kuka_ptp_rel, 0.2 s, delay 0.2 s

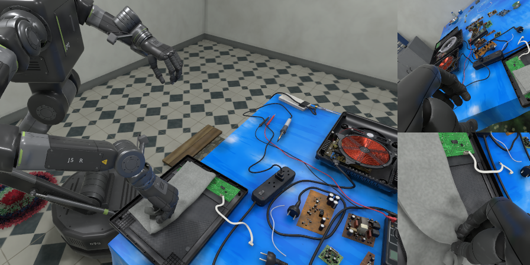R joints 8 84 -35 104 60 -43 38, 361 -478 40, -24 3 -97, 96 -16 -24, 0, tips 18 39 126, 22 55 127, 3 50 126, -13 47 121, -28 49 110. L joints 58 3 -63 117 20 -93 47, 403 -132 266, 21 -15 -97, -79 56 -26, 28, tips 15 -25 124, 21 -68 125, 4 -68 125, -12 -69 122, -28 -71 109. Torso joints 266. Camera 428 -914 667, 8 77 -63, 99 -10 0

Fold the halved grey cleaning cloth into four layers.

R: PTP_REL {A1 -0.54, A2 1.33, A3 -0.17, A4 1.43, A5 0.34, A6 0.06, A7 1.05}
